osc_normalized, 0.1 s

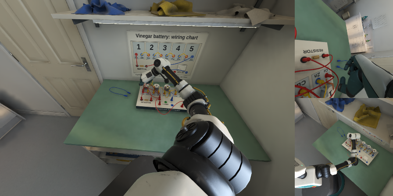R 513 -494 994, 47 -16 -87, 28 96 -2, 11, tips 17 28 106, 17 66 108, 6 43 74, -10 40 66, -22 39 59. Base. Head -45 45. Camera 57 -64 1483, 49 -50 -72, -71 -71 1

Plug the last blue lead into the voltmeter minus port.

[0.007, 0.001, -0.003, 0.000, 0.000, 0.000, 0.76, 0.000, 0.000, 0.000, 0.000, 0.000, 0.000, 0.000, 0.000, 0.000, 0.000, 0.000, 0.000, 0.000, 0.000, 0.000, 0.129, 0.107, -0.002, 0.000, 0.000]
